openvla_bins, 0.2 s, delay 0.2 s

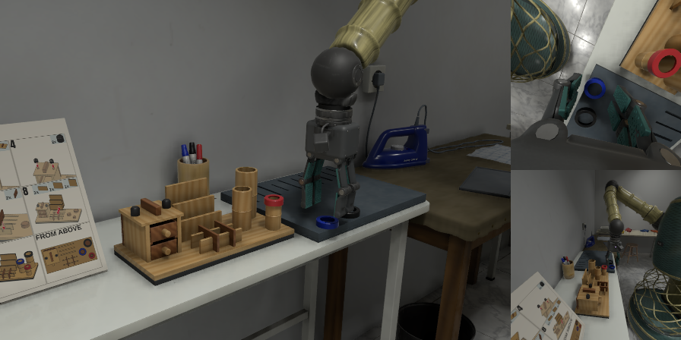R 132 57 925, -3 96 29, -77 -20 61, 57. Camera 377, 2 -96 -28

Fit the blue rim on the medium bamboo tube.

128 138 130 128 126 127 130
